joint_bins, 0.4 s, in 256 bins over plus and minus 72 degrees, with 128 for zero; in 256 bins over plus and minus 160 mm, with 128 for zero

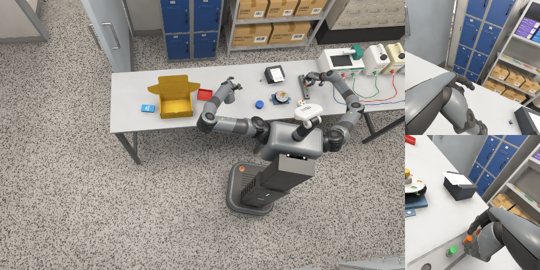R joints 70 51 -94 51 -36 42 121, 693 -197 953, -7 7 -99, 69 73 0, 9, tips 17 29 123, 25 64 125, 6 44 75, -13 40 67. L joints 77 125 -97 132 -138 18 -46, 490 344 1099, 55 -59 -59, -67 -74 11, 53, tips 17 1 123, 28 -93 125, 6 -44 75, -13 -40 67. Torso joints 740. Base. Camera -555 450 2639, 38 3 -93, 17 -98 3

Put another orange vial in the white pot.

128 128 128 128 128 128 128 9 128 131 129 128 123 129 128 128 128 128 128 128 128 128 128 128 128 128 128 141 128 128 128 128 128 128 128 128 128 128 128 128 128 128 128 128
